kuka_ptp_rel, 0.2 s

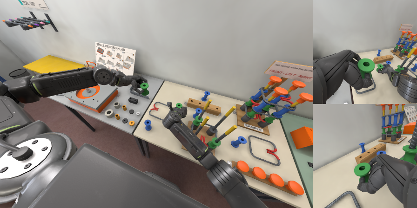R joints 32 0 -63 80 -29 -80 142, 569 64 84, 66 41 -62, 52 -85 -1, 10, tips 14 23 91, 15 53 93, 5 36 55, -8 34 49, -18 34 45. L joints 77 88 -85 123 101 -29 40, 457 236 276, -2 -71 -70, -100 3 0, 10, tips 15 -23 91, 15 -54 92, 5 -38 54, -8 -35 48, -18 -34 44. Torso joints 797. Base. Camera 124 33 641, 58 25 -78, 40 -92 0

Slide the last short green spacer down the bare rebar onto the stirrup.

R: PTP_REL {A1 -0.69, A2 2.04, A3 3.57, A4 8.76, A5 4.17, A6 1.49, A7 -10.35}
R: GRIP(0.0)
R: SET_middle({middle_x 0.0, middle_y 0.5, middle_z -1.0})
R: SET_ring({ring_x 0.0, ring_y 1.0, ring_z -0.9})
R: SET_little({little_x -0.3, little_y 1.0, little_z -0.8})
L: PTP_REL {A1 0.96, A2 -3.23, A3 0.68, A4 2.49, A5 -7.84, A6 -1.56, A7 10.02}
L: GRIP(0.0)
